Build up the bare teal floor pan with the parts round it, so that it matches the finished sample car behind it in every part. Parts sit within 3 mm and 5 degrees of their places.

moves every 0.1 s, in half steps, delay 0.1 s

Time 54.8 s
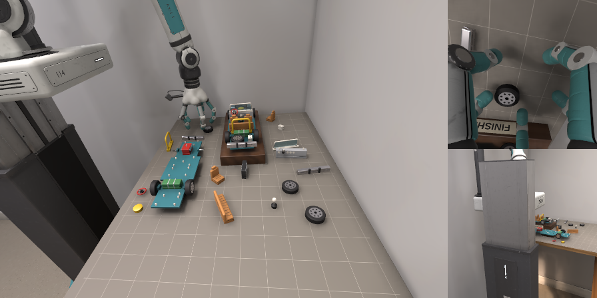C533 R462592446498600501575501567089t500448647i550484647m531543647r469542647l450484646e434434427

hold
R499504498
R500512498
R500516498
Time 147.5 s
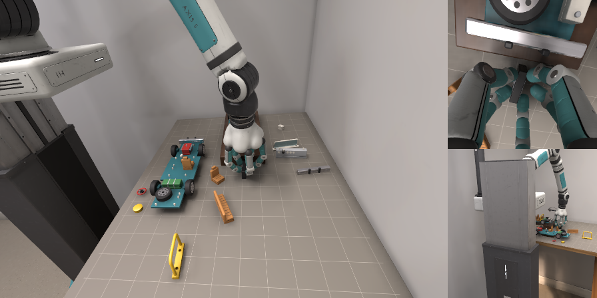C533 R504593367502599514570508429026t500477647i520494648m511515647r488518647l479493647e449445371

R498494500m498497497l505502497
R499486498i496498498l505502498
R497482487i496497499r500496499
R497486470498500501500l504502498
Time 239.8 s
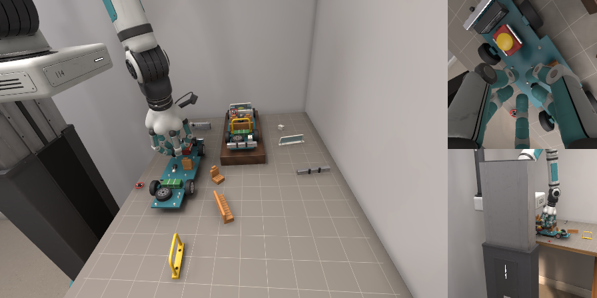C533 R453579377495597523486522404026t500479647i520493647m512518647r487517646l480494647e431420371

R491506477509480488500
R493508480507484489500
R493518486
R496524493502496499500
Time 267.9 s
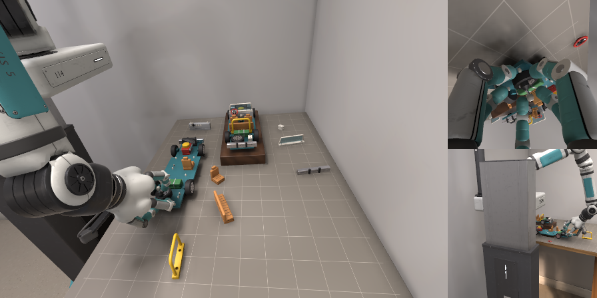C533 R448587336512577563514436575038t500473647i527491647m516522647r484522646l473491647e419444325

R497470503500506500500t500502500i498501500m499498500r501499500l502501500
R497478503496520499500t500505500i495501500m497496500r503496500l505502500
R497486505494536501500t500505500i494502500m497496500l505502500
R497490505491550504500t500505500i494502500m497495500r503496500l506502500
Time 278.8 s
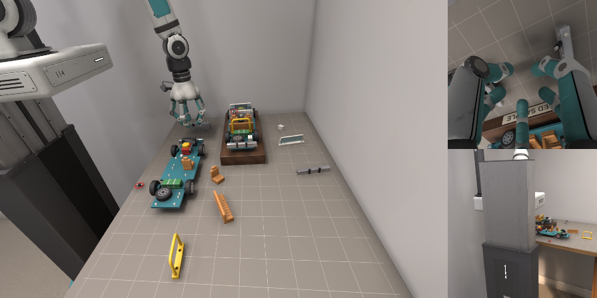C533 R459581429500600499599500513047t500468647i530490647m519526647r481526646l470490647e429421414

R503512575502494499500
R501518549
R499522529502496500500
R499516512
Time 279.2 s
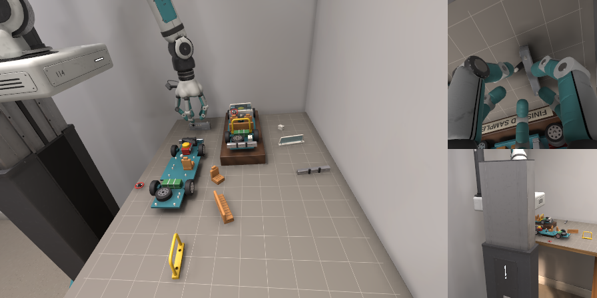C533 R459585443500600499599500516048t500468647i530490647m519526647r481526646l470490647e429426424

hold
hold
R499498498
hold
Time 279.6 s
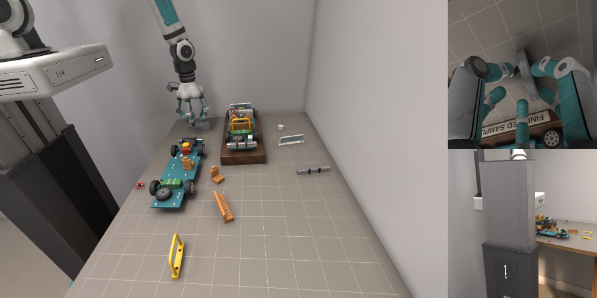C533 R459586445500600500599500517048t500468647i530490647m519526647r481526646l470490647e430428426

hold
R499504498
R497512497500502500500
R497518497
R499522498
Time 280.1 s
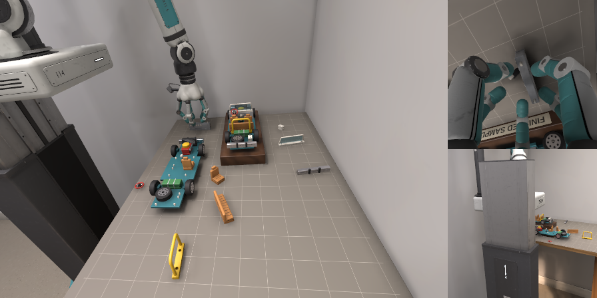C533 R459588444500600500599500516048t500468647i530490647m519526647r481526646l470490647e431429426

R500522498
R499520498t500503500i498501500m499498500r501499500l503501500
R496512499t500506500i495502500m497496500r503496500l506502500
R496502501t500506500i495502500m497496500
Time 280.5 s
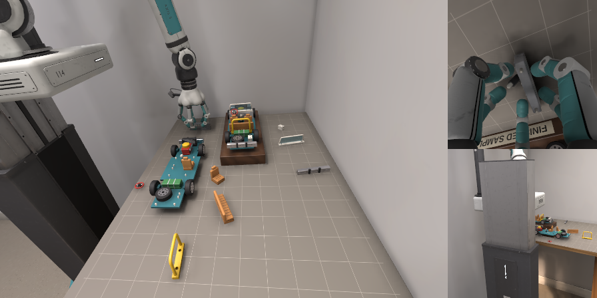C533 R459593444500600500599500516046t500470647i530490647m518525647r482526646l471490647e433433427

Rt500506500i494502500m497496500r503496500l506502500
R498498500i495501500m497496500r503496500
Rt500503499i497501499m498498499r501498499l503502499
Rt500504498i494502497m497495498r503496498l506502497
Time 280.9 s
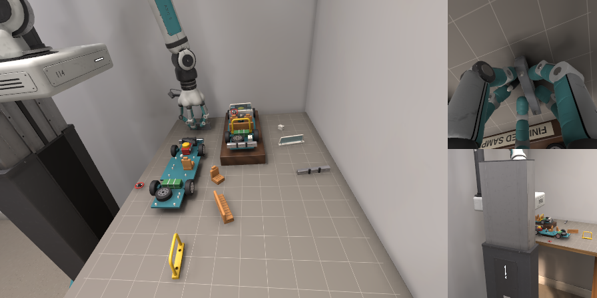C533 R459593445500600500599500516034t500476647i524492647m515521647r485521647l477492647e433434428

R499496498m497496497
R499484498t500505498i494501498m497495498r503496498l505502498
R499470496
R497454487i495499498m497497499r503498499
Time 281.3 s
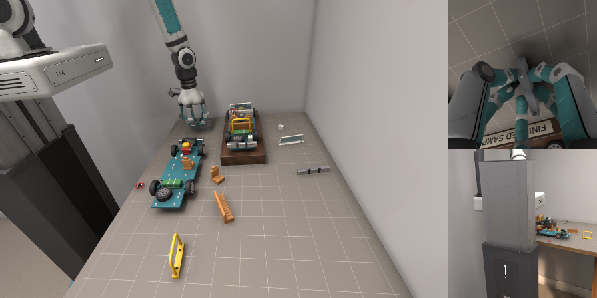C533 R459591445500600500599500516030t500478646i523494646m514519646r485518645l483494644e433433428

R494440472r503500500
R494436447504498501500
R492442420506496501500
R490454403506496501500
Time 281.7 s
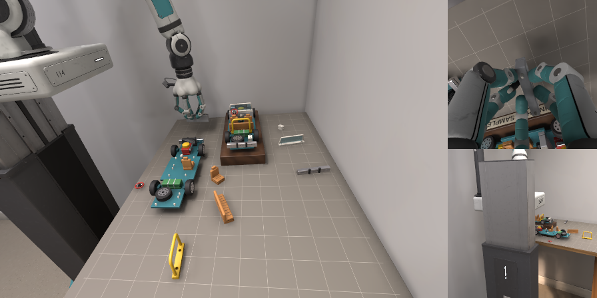C533 R458579436499600502599500517029t500479646i522494646m514519646r486518646l484495644e428423420

R490466397506494501500t500503499i494498499r504500499
R488480394506494501500
R489490392504496499500
R487498392503496497500
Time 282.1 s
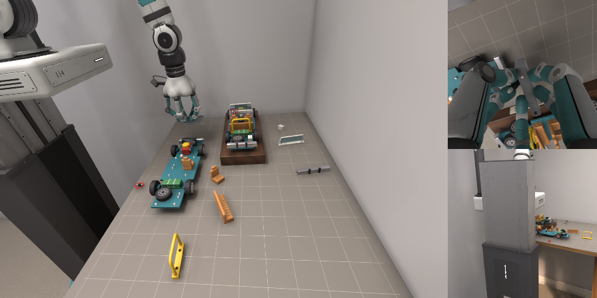C533 R456573414499600507598500521029t500478646i522494647m514519646r486518646l484495644e425415404

R489504392
R487514398501498496500
R487524407
R489532423496500499500
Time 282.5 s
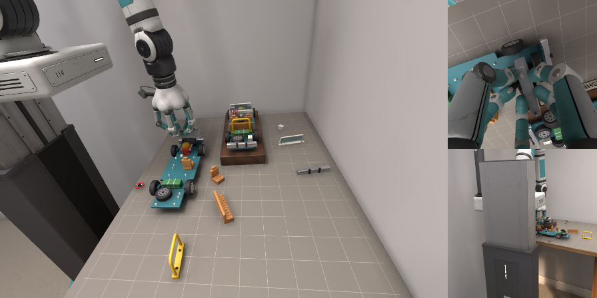C533 R454575392501600509597497522029t500478646i522494647m514519646r486518646l484495644e426414389

R493536445i494497498m496497498r504500499
R495536470496502499500
R495532488
R497518497498500500500
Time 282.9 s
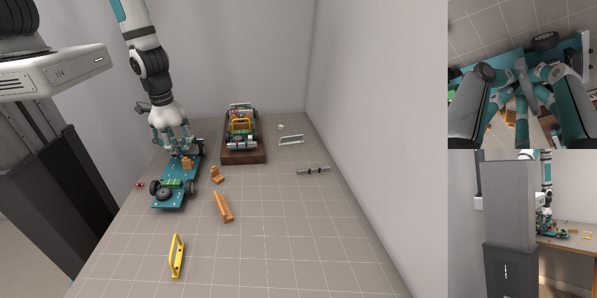C533 R453582382501600508598497521029t500478646i522494647m514519646r486518646l484495644e432420380

hold
hold
hold
R496502499
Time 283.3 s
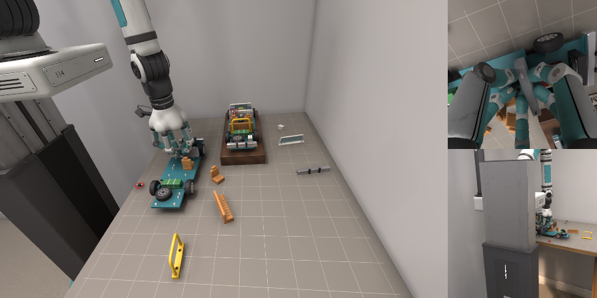C533 R453584382501600507598497521029t500478646i522494647m514519646r486518646l484495644e434421380

R496504501500498500500
R496506501
R496508499
R496508499
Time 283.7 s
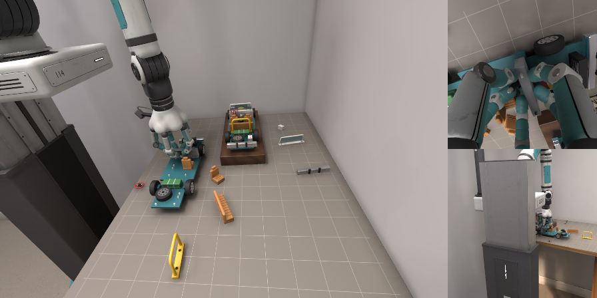C533 R453585382501600507597497522029t500478646i522494647m514519646r486518646l484495644e435422380

R498506500i494498497m495498498
hold
hold
hold
